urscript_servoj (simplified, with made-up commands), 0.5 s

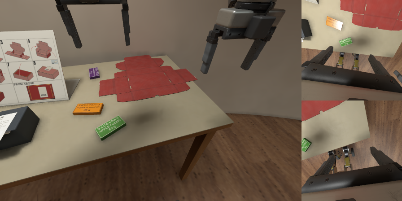R joints 118 58 -87 106 -67 111 -127, 377 -260 236, 1 0 -100, 0 -100 0, 110. L joints 132 11 -109 67 -49 98 -129, 460 49 290, 0 0 -100, 0 -100 0, 110. Torso joints 278. Base. Head -10 42. Camera 119 -14 378, 74 -13 -66, -17 -99 0
right: servoj([2.0546, 1.0073, -1.5167, 1.8554, -1.1740, 1.9295, -2.2144])
right: rq_move(0)
left: servoj([2.3006, 0.1953, -1.9095, 1.1679, -0.8542, 1.7113, -2.2431])
left: rq_move(0)
set_torso([0.278])
set_base([0.000, 0.000, 0.0000])
set_head([-0.1702, 0.7302])

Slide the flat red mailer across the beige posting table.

right: servoj([2.0552, 1.0080, -1.5164, 1.8562, -1.1731, 1.9300, -2.2135])
left: servoj([2.3012, 0.1961, -1.9093, 1.1691, -0.8537, 1.7116, -2.2420])
set_base([0.117, 0.000, -0.0077])
